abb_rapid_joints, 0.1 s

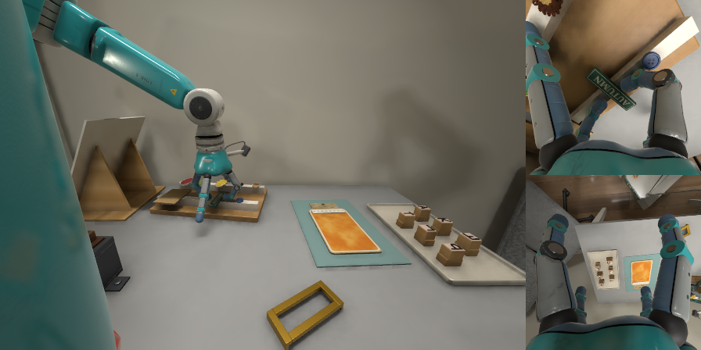R joints 102 33 -69 92 105 -96 -8, 418 -32 1057, 0 0 -100, 0 100 0, 126, tips 0 -73 123, 72 0 123, 0 72 123, -72 0 123. L joints 63 101 -87 123 -99 57 -10, 333 468 837, 7 5 -100, 65 -76 1, 28, tips 0 21 111, 94 0 111, 0 -21 111, -95 0 110. Torso joints 412. Head 49 19. Camera 138 71 1047, 62 72 -33, 76 -65 0
T_ROB_R: MoveAbsJ [102.3,33.3,-68.7,92.4,104.6,-96.4,-8.0], vmax, fine, tool0;
T_ROB_R: g_MoveTo 126.1;
T_ROB_R: Set_thumb [0.0,-72.6,123.2];
T_ROB_R: Set_index [72.4,0.0,123.3];
T_ROB_R: Set_middle [0.0,72.4,123.3];
T_ROB_R: Set_ring [-72.4,0.0,123.3];
T_ROB_L: MoveAbsJ [62.5,101.0,-87.4,123.3,-98.8,57.3,-9.9], vmax, fine, tool0;
T_ROB_L: g_MoveTo 28.1;
T_ROB_L: Set_thumb [0.0,20.7,111.0];
T_ROB_L: Set_index [93.7,0.0,110.8];
T_ROB_L: Set_middle [0.0,-20.8,111.4];
T_ROB_L: Set_ring [-95.1,0.0,109.6];
Set_torso [412.1];
Set_head [49.3,19.0];

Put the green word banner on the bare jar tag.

T_ROB_R: MoveAbsJ [102.3,33.3,-68.7,92.3,104.5,-96.4,-8.1], vmax, fine, tool0;
T_ROB_L: MoveAbsJ [61.9,100.3,-87.7,122.8,-99.6,56.6,-9.4], vmax, fine, tool0;
T_ROB_L: Set_thumb [0.0,21.4,111.4];
T_ROB_L: Set_index [96.3,0.0,108.4];
T_ROB_L: Set_middle [0.0,-21.1,111.3];
T_ROB_L: Set_ring [-96.4,0.0,108.8];
